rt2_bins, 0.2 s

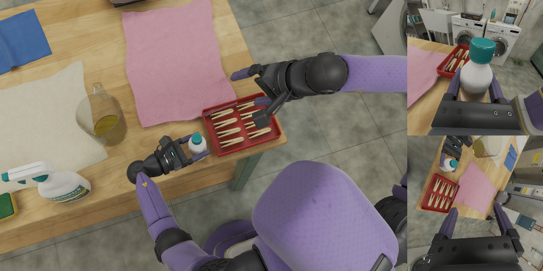R 375 -14 354, 41 49 -77, 59 50 63, 68. L 375 91 87, 17 -98 -11, -99 -17 0, 46. Camera 96 175 994, 31 -11 -94, -31 -95 0

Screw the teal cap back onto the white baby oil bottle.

0 128 128 128 128 128 128 0 128 128 117 128 128 128 120
